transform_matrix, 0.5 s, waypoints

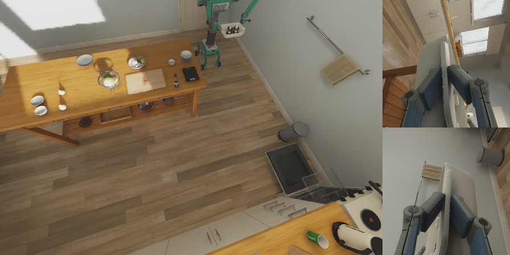R 595 -169 1019, 88 48 -5, -5 -2 -100, 8. L 594 169 1018, 88 -47 -5, 5 -2 100, 8. Base. Camera 2268 -1153 2128, -34 14 -93, 29 96 4
right matrix: 0.476 -0.049 0.878 0.595 -0.879 -0.022 0.476 -0.169 -0.004 -0.999 -0.053 1.019; gripper: 0.008
left matrix: 0.471 0.052 0.881 0.594 0.882 -0.018 -0.470 0.169 -0.008 0.998 -0.055 1.018; gripper: 0.008
base: 0.000 0.000 0.000

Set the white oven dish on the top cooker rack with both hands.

right matrix: 0.476 -0.042 0.879 0.593 -0.880 -0.020 0.475 -0.169 -0.003 -0.999 -0.047 1.022; gripper: 0.001
left matrix: 0.470 0.045 0.881 0.592 0.883 -0.020 -0.470 0.169 -0.004 0.999 -0.049 1.021; gripper: 0.000
base: 0.110 0.012 -0.006
